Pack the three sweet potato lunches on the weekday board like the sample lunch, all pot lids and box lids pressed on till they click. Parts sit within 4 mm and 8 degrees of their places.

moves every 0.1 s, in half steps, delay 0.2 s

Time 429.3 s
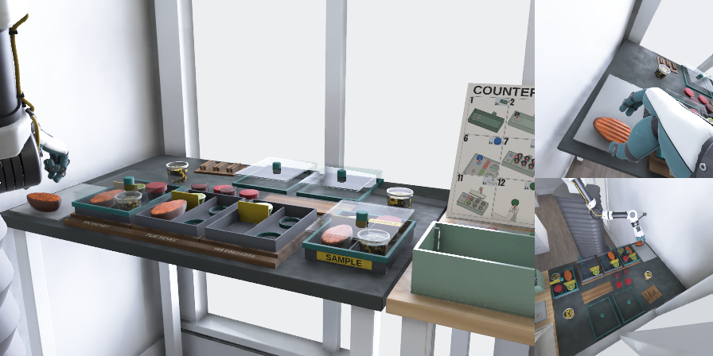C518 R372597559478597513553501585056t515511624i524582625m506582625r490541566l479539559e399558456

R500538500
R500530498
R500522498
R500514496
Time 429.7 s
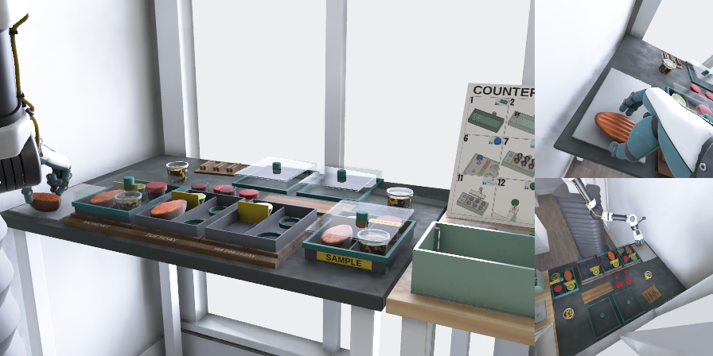C518 R372605559478597513553501585056t515511624i524582625m506582625r490541566l479539559e399558456

hold
hold
R498496498
hold
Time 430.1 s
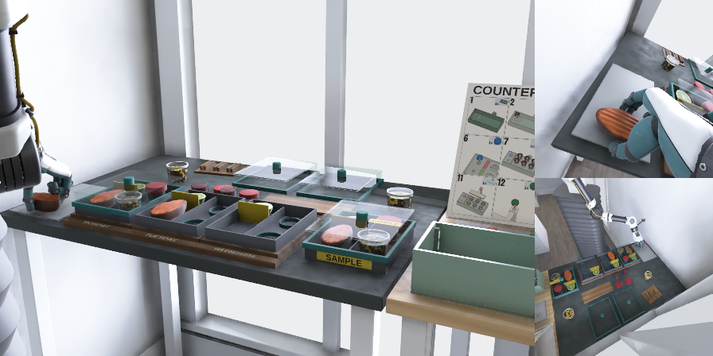C518 R372609559478597513553501585056t515511624i524582625m506582625r490541566l479539559e399558456

Rt500506500i500495500m500495500
R500496498
Ri500495500m500495500
Ri500499500m500499500
R500494498t501504500i499498500m500498499r500500498l500500498
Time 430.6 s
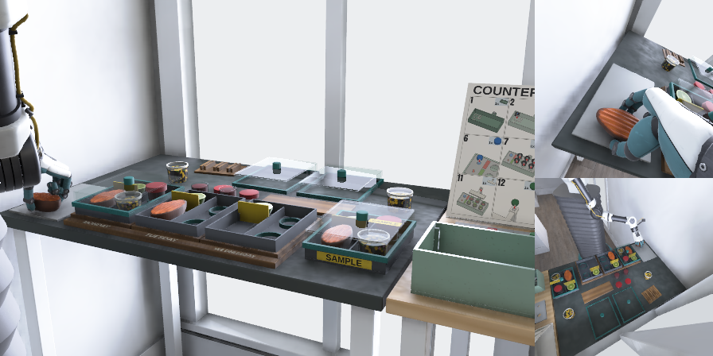C518 R372609559478597513553501585048t515515624i524578625m506578625r490541566l479539559e398558456

R500486498500504500500r500500497
R500474498502508500500t500504500i500498500r500500497l500500497
R498456498502516500500t500504500i500497500m500498500r500500497
R498442496500522500500l500501498
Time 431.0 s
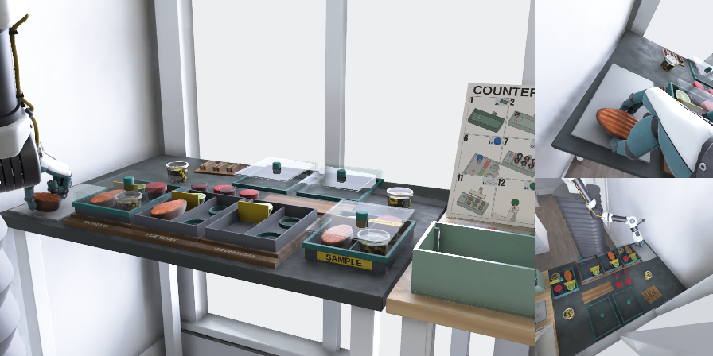C518 R372608559478597513555501584044t515517624i523577625m506576625r490541563l479539558e398558456

R498424496500530500500t500504500m500497500r500501498
R502416496500534498500i500497500
R520414493500538498500
R543424485500540498500
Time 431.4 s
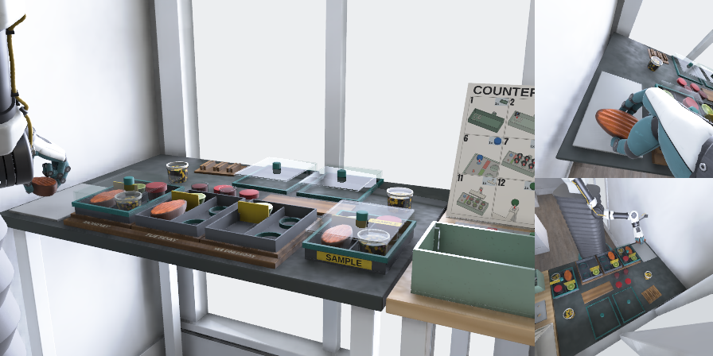C518 R372599559480597516565501576042t515518624i524576625m506575625r490541561l478540555e396557457

R569446477500542500500r500500501
R586466472500542500500t500503500l501499501
R592486470500540500500t500502500r500499502
R588492472500538498500l500499501
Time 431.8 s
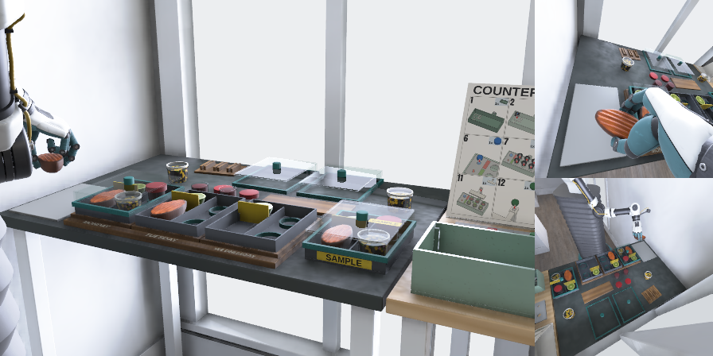C518 R381585557486597522584500554041t515518625i524575626m506574625r490541561l478540555e395556459

R575496475500532498500r500500502l500500501
R559496480500526498500l500500501
R531496488500516500500
Rl500500501
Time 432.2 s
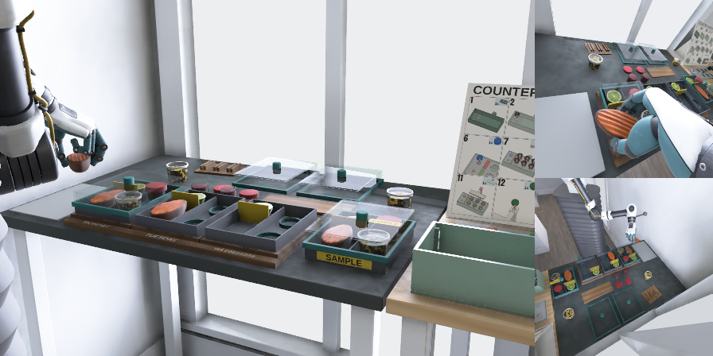C518 R396584553491597524594500535042t515518625i524574626m506574625r490540563l479539557e404558459

hold
R500496498r500500501
hold
hold
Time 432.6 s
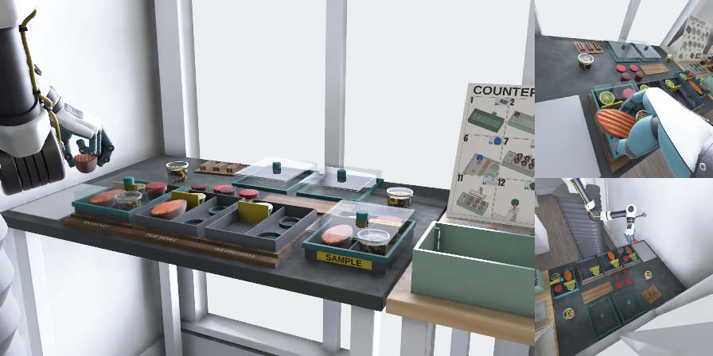C518 R400584551493597525596500528042t515518625i524574626m506574625r490541564l478539558e406558459

R500496496 B500500499
B500500492
B500500480
B500500465
B500501451
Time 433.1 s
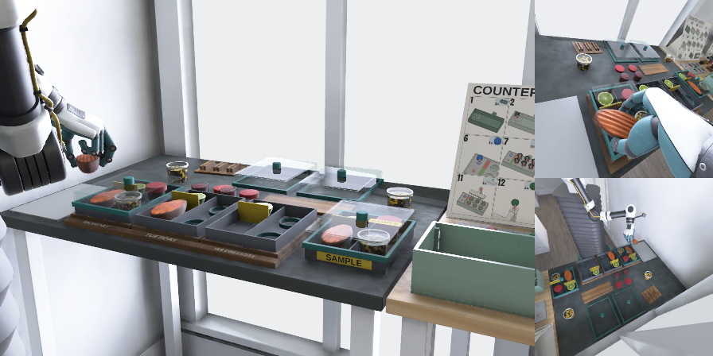C518 R403584551493597525596500526041t515518625i524574626m506574625r490541564l478539558e407558459

B501501439
B501501431
B501500426
B500500424
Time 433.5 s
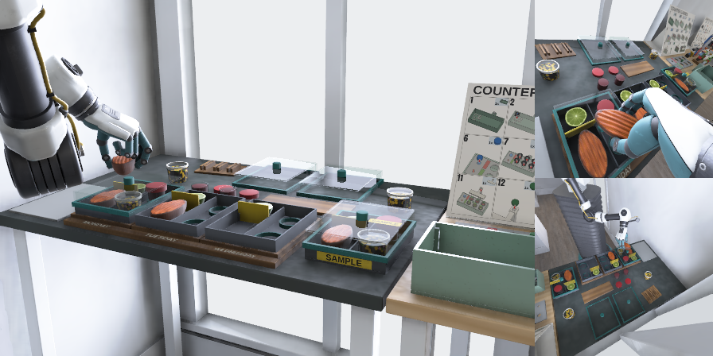C518 R425584545497597525599500512041t515518625i524574626m506574625r490541564l478539558e414558454

B500500424
B500501429
B501501437
B501501448
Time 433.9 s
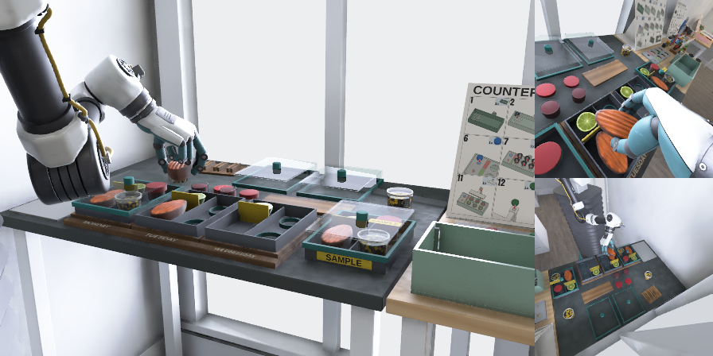C518 R457584532502597526600500490041t515518625i524574626m506574625r490541564l478539558e426558445

B500500461
B500500476
hold
hold
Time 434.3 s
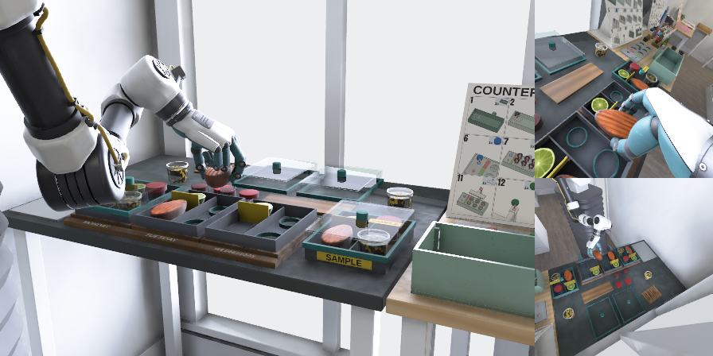C518 R474584520506597525597500477041t515518625i524574626m506574625r490541564l478539558e433558437

hold
hold
hold
hold
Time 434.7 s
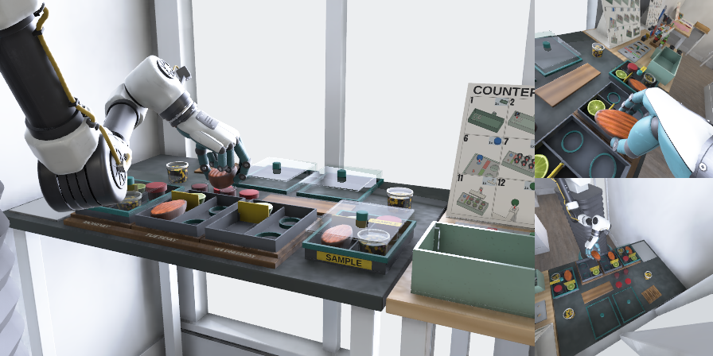C518 R475584519506597525597500476041t515518625i524574626m506574625r490541564l478539558e434558436

R505506490500508500500
R513518481500516500500
R522532470500526500500
R526538466502530500500
R524536468502528500500
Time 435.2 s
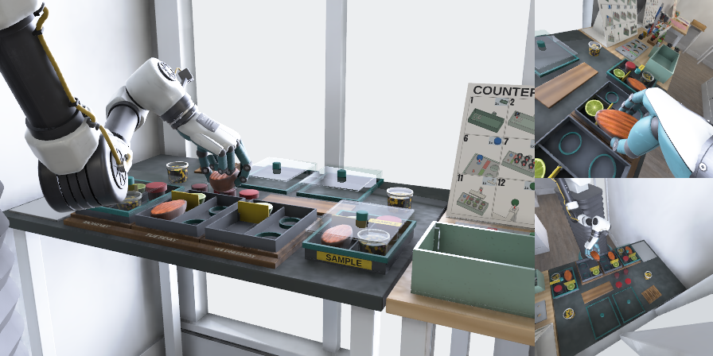C518 R476586518507597524596500472041t515518625i524574626m506574625r490541564l478539558e435558436

R518528475500522500500
R509512485
R503502492500506500500
R498496498
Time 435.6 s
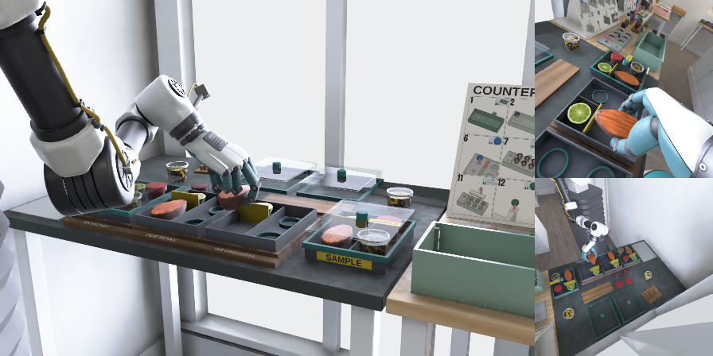C518 R481593512511597524589500455041t515518625i524574626m506574625r490541564l478539558e437558434

hold
hold
R500512500
R500528500
